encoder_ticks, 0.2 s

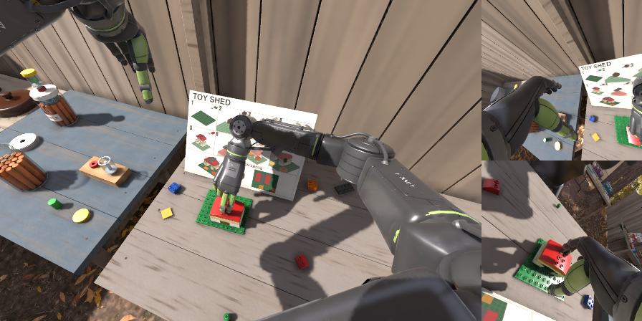R joints 62 27 -76 76 103 -86 -107, 429 -81 80, 7 11 -99, -85 52 0, 79, tips 15 0 124, 23 94 125, 6 95 127, -10 40 66, -22 39 59. L joints 104 24 -74 93 -111 97 -114, 527 56 432, 0 0 -100, -100 0 0, 96, tips 15 12 123, 21 -106 124, 4 -106 125, -13 -107 122, -28 -104 102. Torso joints 429. Base. Camera 95 -21 654, 62 -17 -77, -26 -96 0
2751,2353,1180,2910,3223,1068,826,79,15,0,124,23,94,125,6,95,127,-10,40,66,-22,39,59,3227,2318,1202,3112,785,3148,746,96,15,12,123,21,-106,124,4,-106,125,-13,-107,122,-28,-104,102,429,0,0,2048

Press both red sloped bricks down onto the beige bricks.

2733,2367,1173,2936,3190,1107,813,82,15,0,124,24,93,125,6,99,128,-10,40,66,-21,40,59,3227,2317,1202,3108,785,3148,744,96,15,12,123,21,-106,124,4,-106,125,-13,-107,122,-28,-104,102,428,0,0,2048
